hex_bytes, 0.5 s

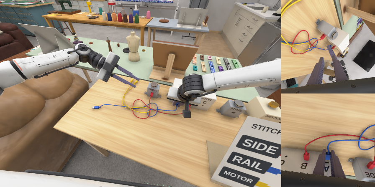R 203 462 335, 13 91 38, -95 0 32, 15. L -27 335 377, 85 51 -15, 49 -63 61, 27. Base. Head 6 48. Camera 1347, 0 74 67, 100 0 0

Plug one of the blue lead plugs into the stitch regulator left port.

77D80083B800800800FFF800800800800800800CA3800800800800800
